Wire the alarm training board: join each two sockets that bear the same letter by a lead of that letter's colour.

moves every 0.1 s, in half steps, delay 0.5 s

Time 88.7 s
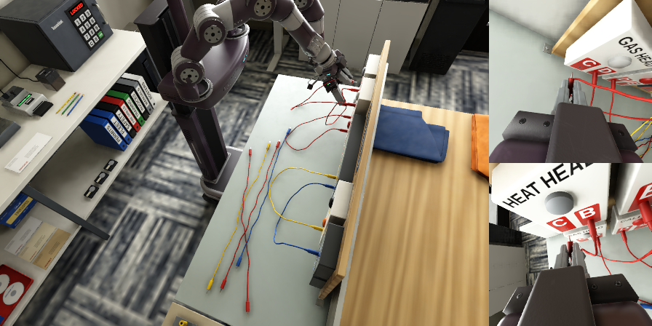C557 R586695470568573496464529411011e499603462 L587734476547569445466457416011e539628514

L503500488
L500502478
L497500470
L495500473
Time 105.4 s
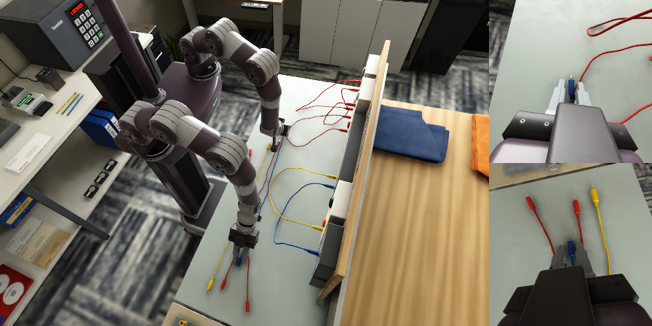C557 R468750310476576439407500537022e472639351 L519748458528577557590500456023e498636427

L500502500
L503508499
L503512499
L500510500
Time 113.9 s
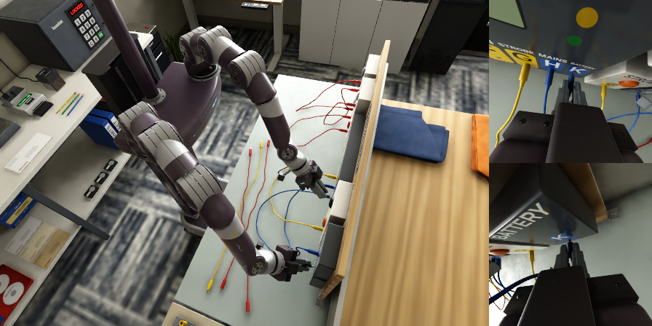C557 R524733300572570506466542416011e457638327 L546724359554576464463483409011e489627414

R522500491
R520498492 L527496491
R520500492 L526498493
R520502492 L523500493
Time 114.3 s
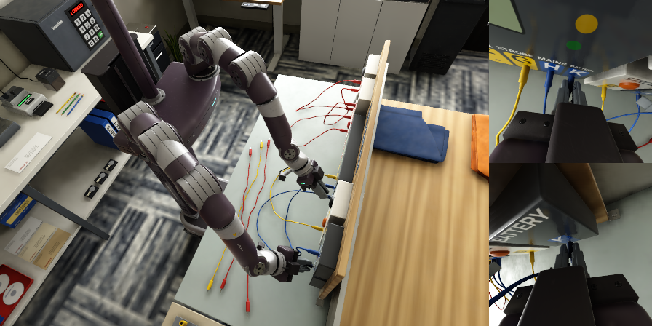C557 R525733300571570507466542416011e458639327 L548724359553577464462483409011e490628414

R514500494 L520500496
R508498497 L512498497
R503498499 L506498501
R496498503 L500496504
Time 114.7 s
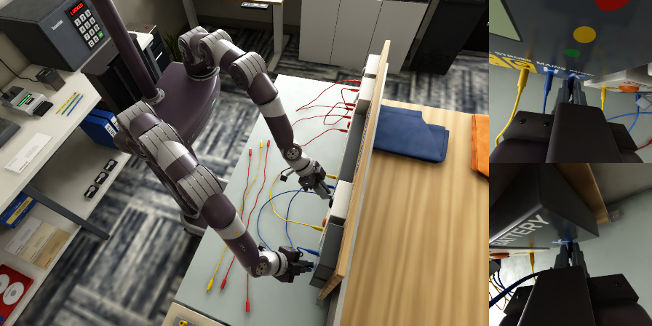C557 R526733299571570507466543416011e458640327 L549724358553577464463483409011e491629414

R494496504 L497496505
R491496505 L495496506
R491496505
hold
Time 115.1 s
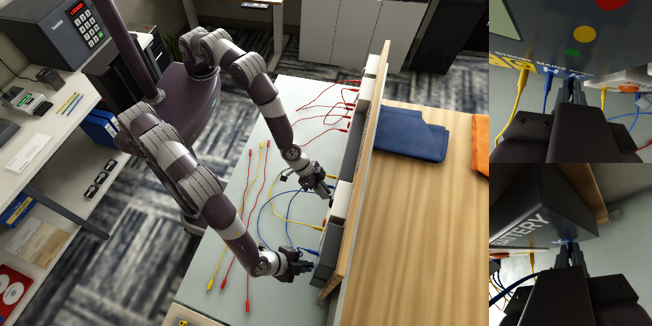C557 R526733299571570507466543416011e458640327 L549724358554576464463483409011e490628414

hold
R494496504500500500510
R496496503500500500509
hold
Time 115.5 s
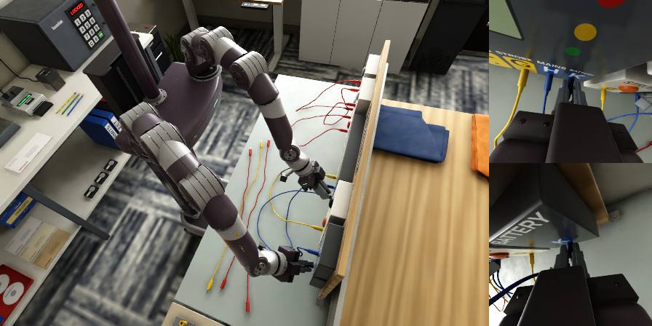C557 R526733299572569506466542416011e458638327 L549724358554575463463482409011e489627414

R494496504
R490498506
R489496508
hold
hold
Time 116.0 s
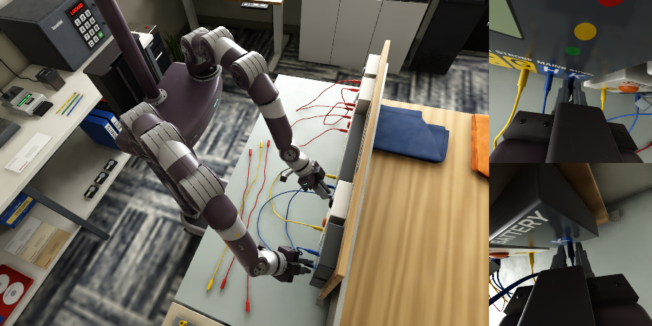C557 R526733299572569506466542416020e457638327 L549724358555575463463483409011e489627414

hold
hold
hold
R496496505
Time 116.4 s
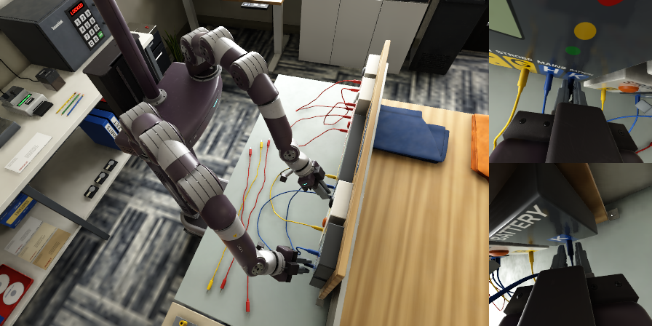C557 R525733300572569506466542416020e457637327 L549724358555575463463483409011e489627414

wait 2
R498494504
hold
R498496504500500500480
hold
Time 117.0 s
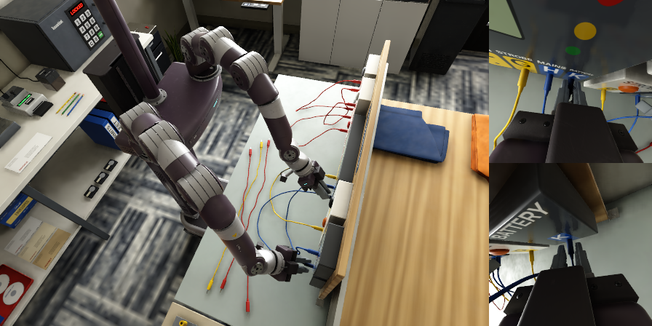C557 R524733300572569506466542416020e457637327 L549724358555575463463483409011e489627414

hold
hold
hold
hold
hold
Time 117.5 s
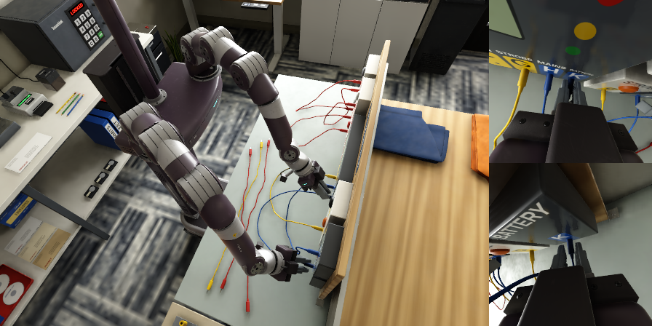C557 R524733300572569506466542416012e457637327 L549724358555575463463483409011e489627414

R506496501 L495496506
R515496496 L497496505
R521496494 L498496504
R526494493 L501498503
R527492491
hold
R519496494
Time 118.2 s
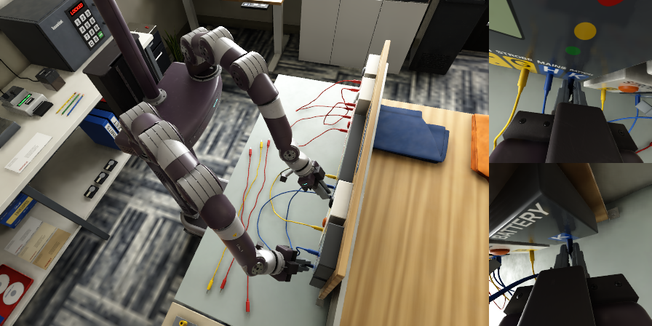C557 R524733300571570507466543416011e457637327 L549724358555575463463483409011e489627414

R515498496
R511496496 L498498504
R507496499
R501496503 L496498505
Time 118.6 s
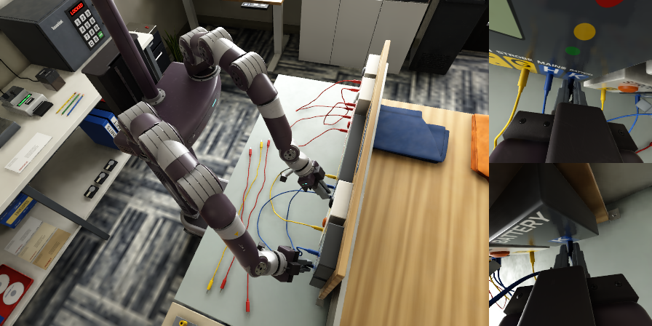C557 R525733300570571507466542416012e458638327 L549724358555575463463483409011e489628414

R497496505
R495496506 L495498506
R492496507 L495498506
hold
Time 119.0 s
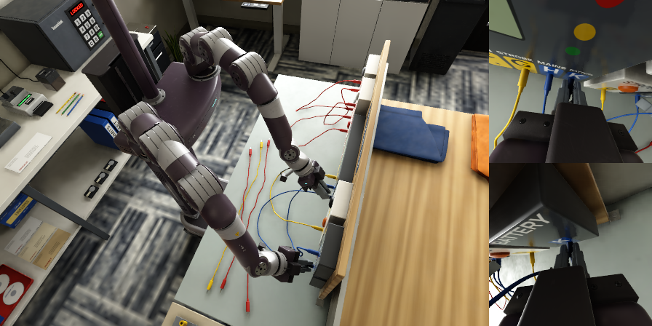C557 R526733299571570507466543416011e458638327 L549724358555575463463483409011e489628414

hold
R492496507500500500512 L495498506500500500512
hold
R493496505
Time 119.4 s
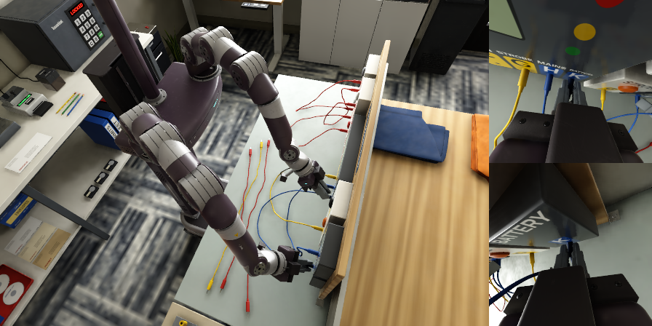C557 R526733299572569506466542416011e457637327 L549724358555575463463483409011e489627414

hold
L500498504
R496494503 L495494506
R490490502499500502500 L488484510
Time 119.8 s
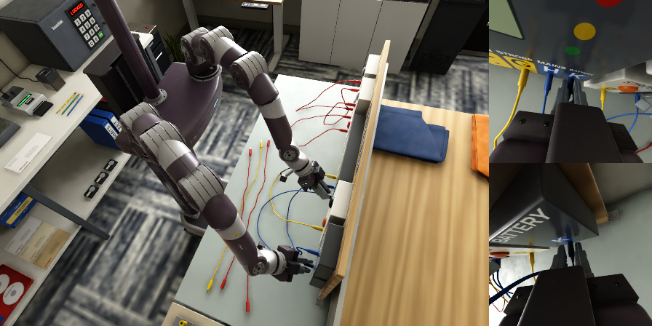C557 R525733300572569505466542416023e457637327 L548724359555575463463483409023e489627414

R481482502497500501500 L476468517500500500500
R477476502495500502500 L463458526503498499500
R470472501495500502500 L445462540503490499500
R464470500494502504500 L427472554504482500500
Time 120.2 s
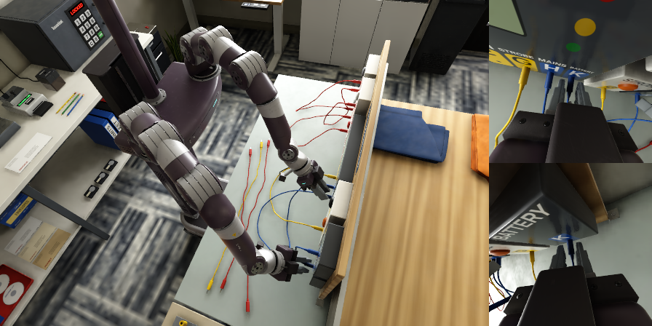C557 R525733300572569506466542416023e457637327 L548724359555575463463483409023e489627414

R455466500491508505500 L417482562504476500500
R448466497489514504500 L413488564505472498500
R444470495489518504500 L412492566505468498500
R445474493490520506500 L415494565506466501500
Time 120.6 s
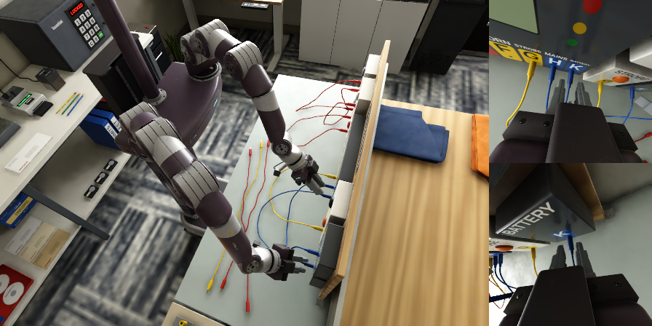C557 R521729300571570504465540415023e455633327 L542717363556575465464484408023e486620415

R448480493490522506500 L424498561506464501500
R453486491490524506500 L437504556504462500500
R459492489490524506500 L450508549504462500500
R465494490493524505500 L456508545504462500500
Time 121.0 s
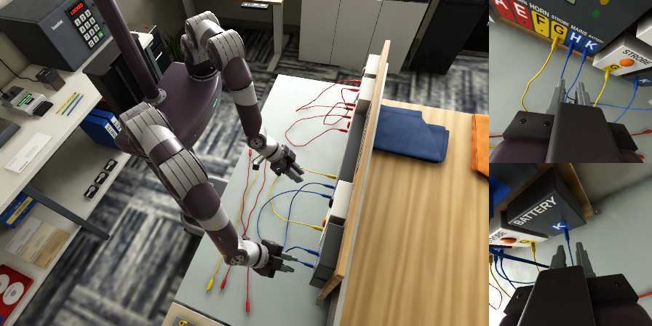C557 R511723299569572494458534416023e451623328 L524714375561576477480486403023e475610415

R468498489493524505500 L461510543504462502500
R470500488492526507500 L465510541504462502500
R471502486494526508500 L468510538504462502500
R473502487495524506500 L470512539504462502500
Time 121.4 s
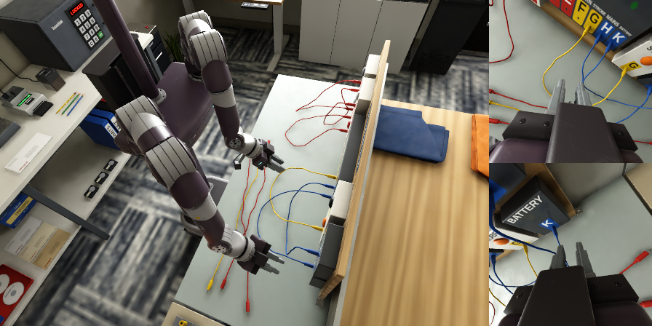C557 R500720297564574479444526422023e447615331 L510714386565576496506489401023e464606412

R474504485495524506500 L474512536504462502500
R474506485495526506500 L472512535504462502500
R476506486495526506500 L473512533502462501500
R476504486495526506500 L474512534502464501500
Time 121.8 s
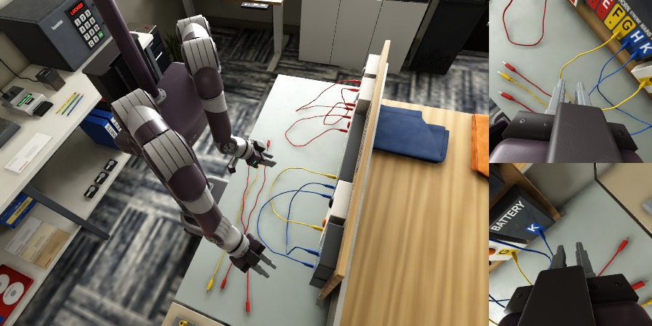C557 R493720294556575464429520432023e446613335 L502716394563576515533492406023e459608409

R476506486496524509500 L474512536501464503500
R476506486496524509500 L474510534501462503500
R476506486497526507500 L474510534501462503500
R477508487497526507500 L473512533501464503500
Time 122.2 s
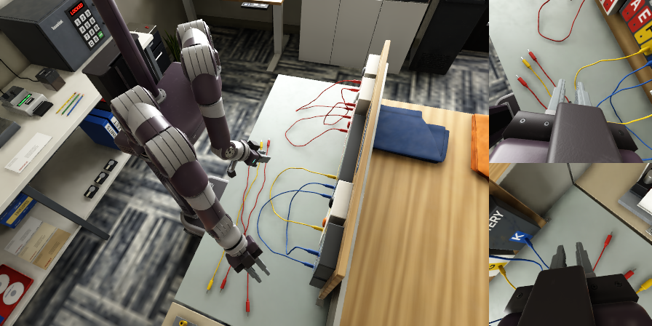C557 R488722291545576453418515445023e447613337 L496719401555576534558494419023e458611406

R477508487497526507500 L473512533503464504500
R476508486497526507500 L473512533503462504500
R476510486497524507500 L473512533501462503500
R477514487498524508500 L474512536501464503500
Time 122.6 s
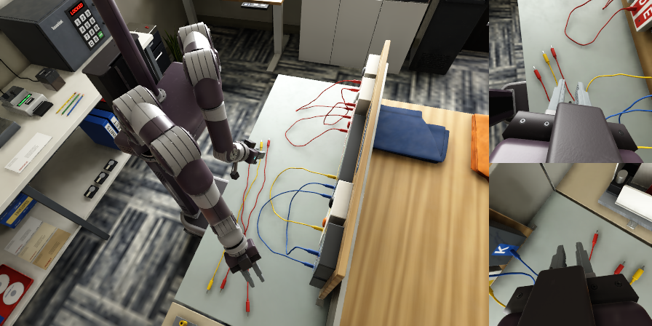C557 R483723287532577444409509460023e449615338 L491722408543577548578496437023e459613405

R479516488498522508500 L474516536501464503500
R479516488497520505500 L474522534501466503500
R482520487499518502500 L479528530499470502500
R486522489500514500500 L483532525499478502500
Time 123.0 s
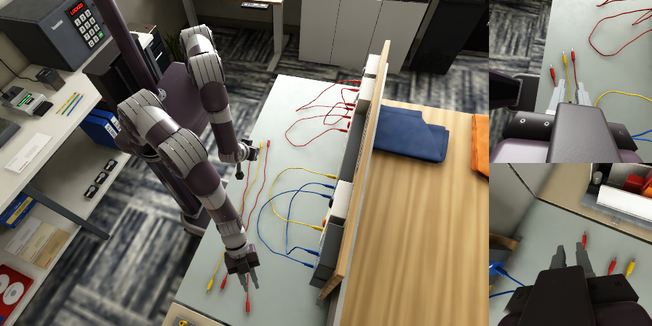C557 R479726284517577438403504478023e452617338 L485724415527577558592498460023e461616404

R490520493500508500500 L490528520500488500500
R495516496 L497522512
R498512499 L498514508
R500506500 L499508506
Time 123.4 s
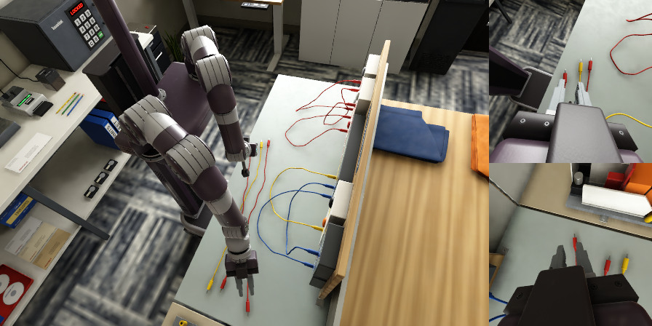C557 R475730281504577436400500493023e455621337 L480729421510576564599500485023e465619405

R499502502 L498504504
R499500502 L499502502
hold
R499498502
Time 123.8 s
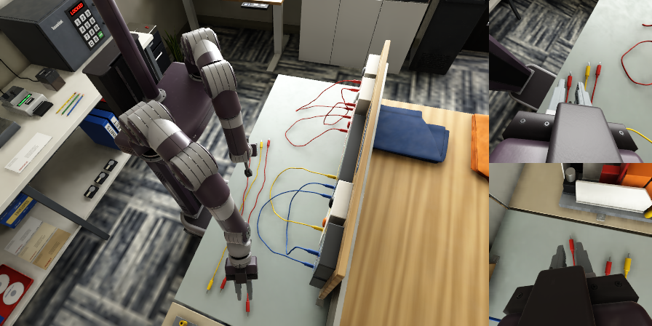C557 R474734279501577436400500498023e456626335 L478734424505576564600500493023e468624404

hold
L498500504
hold
hold
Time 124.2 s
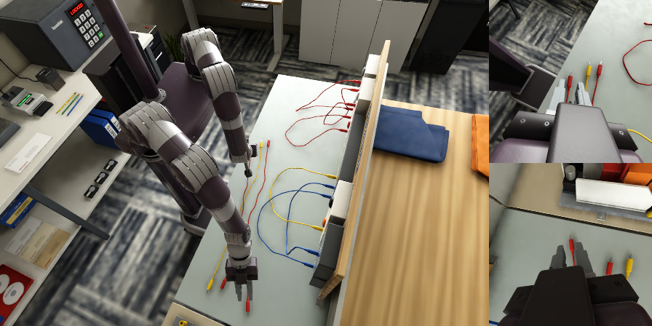C557 R474735278501577436400500498023e456627334 L478736425505577564600500492023e468625404

hold
hold
R499498502
hold
R501498503
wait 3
R498504499 L500504504
R497514496 L501514507
R498528490498502499500 L502528514
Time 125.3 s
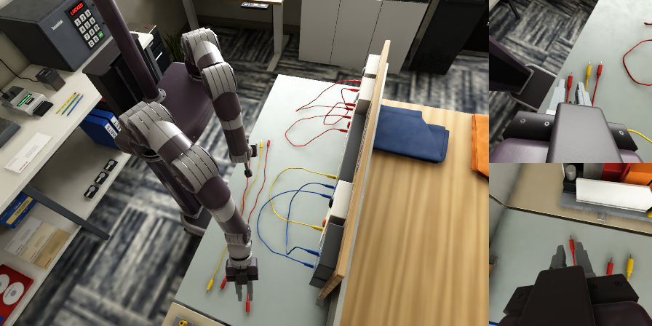C557 R474736278501577436400500498023e456627334 L478736425505577564600500492023e468625404

R500538487 L505538518
R501544485500502500500 L504544520500502500500
R500542487 L502542519
R498530490 L500532513
R497518496 L500520509
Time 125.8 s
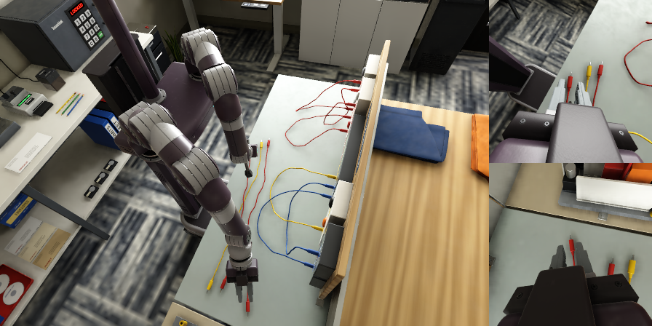C557 R474738277501577436400500498023e456629334 L478738425505577564600500492023e468627404

R497510501 L500514504
R498508504 L498510504
R499508502 L499508502
R499510502 L499506502
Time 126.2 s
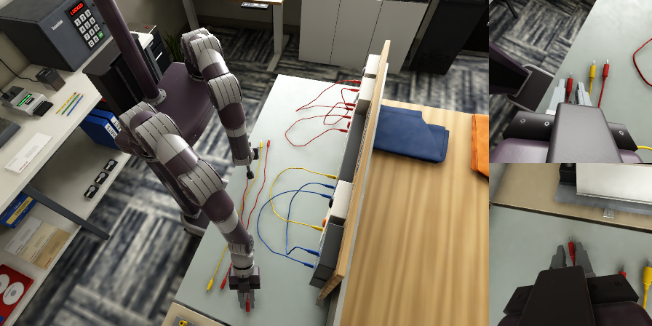C557 R474748274500577436400500500023e457639332 L479747429505576565600500492023e470635403

L500504500
hold
hold
R499510502501500503478 L500504500498500499477
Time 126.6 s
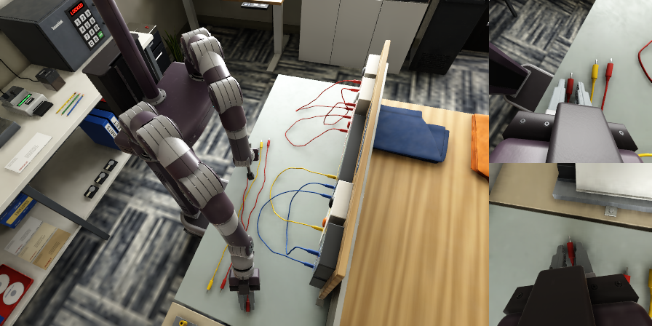C557 R474750273500576436400500500022e456642331 L479750430505576564600500492023e471638403

hold
hold
hold
R494506504 L503500499
R496498505 L501490498
